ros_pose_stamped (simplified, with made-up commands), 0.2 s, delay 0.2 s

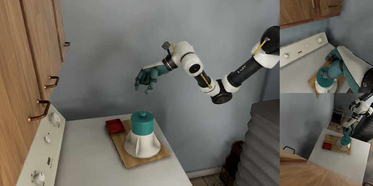R 480 -346 297, 51 33 -79, 54 -84 0, 23, tips 15 20 124, 15 73 125, 6 44 73, -10 41 66, -21 39 59. Base. Camera 693 428 634, -23 -88 -40, -97 26 0
pose: {position: {x: 0.4797, y: -0.3462, z: 0.2966}, orientation: {x: -0.908, y: -0.269, z: -0.309, w: 0.090}}
gripper: {position: 0.0230}
thumb: {thumb_x: 0.0152, thumb_y: 0.0204, thumb_z: 0.1242}
index: {index_x: 0.0155, index_y: 0.0729, index_z: 0.1250}
middle: {middle_x: 0.0060, middle_y: 0.0437, middle_z: 0.0733}
ring: {ring_x: -0.0097, ring_y: 0.0405, ring_z: 0.0657}
little: {little_x: -0.0211, little_y: 0.0390, little_z: 0.0592}
base: {forward: 0.0000, left: 0.0000, turn_left: 0.000}

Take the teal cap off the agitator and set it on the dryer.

pose: {position: {x: 0.4455, y: -0.3620, z: 0.2450}, orientation: {x: -0.902, y: -0.287, z: -0.308, w: 0.096}}
gripper: {position: 0.0260}
thumb: {thumb_x: 0.0152, thumb_y: 0.0184, thumb_z: 0.1241}
index: {index_x: 0.0154, index_y: 0.0753, index_z: 0.1249}
middle: {middle_x: 0.0060, middle_y: 0.0438, middle_z: 0.0736}
ring: {ring_x: -0.0097, ring_y: 0.0405, ring_z: 0.0666}
little: {little_x: -0.0206, little_y: 0.0392, little_z: 0.0592}
base: {forward: 0.0000, left: -0.0001, turn_left: 0.000}
